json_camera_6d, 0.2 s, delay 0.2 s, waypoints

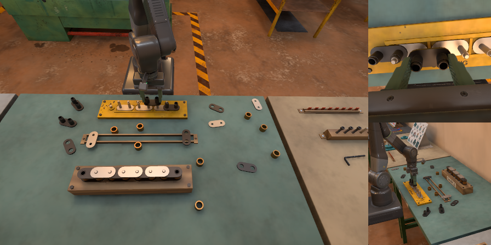R -133 -98 754, -5 60 80, -100 0 -6, 57. Base. Camera 626, 5 -60 -80
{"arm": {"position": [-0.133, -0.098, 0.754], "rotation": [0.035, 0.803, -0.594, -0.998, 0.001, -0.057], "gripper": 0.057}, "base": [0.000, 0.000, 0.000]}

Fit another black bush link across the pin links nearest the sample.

{"arm": {"position": [-0.134, -0.086, 0.770], "rotation": [0.034, 0.805, -0.592, -0.998, 0.000, -0.058], "gripper": 0.047}, "base": [0.000, 0.000, 0.000]}
